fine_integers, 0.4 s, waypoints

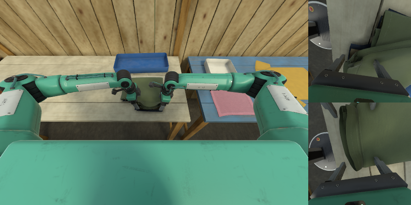R 484 -44 860, 1 20 -98, 100 0 1, 90. L 494 108 861, 0 -20 -98, 100 1 0, 90. Base. Head 0 58. Camera 125 0 1437, 53 0 -85, 0 -100 0
48420,-4354,85979,-21186,-21156,-2247,8983,49351,10753,86098,21059,21241,-2139,9028,0,0,0,4,10106

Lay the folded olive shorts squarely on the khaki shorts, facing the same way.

46605,-4331,85838,-21179,-21164,-2249,8983,47534,10782,85948,21063,21249,-2137,9027,0,12,0,-5,10092
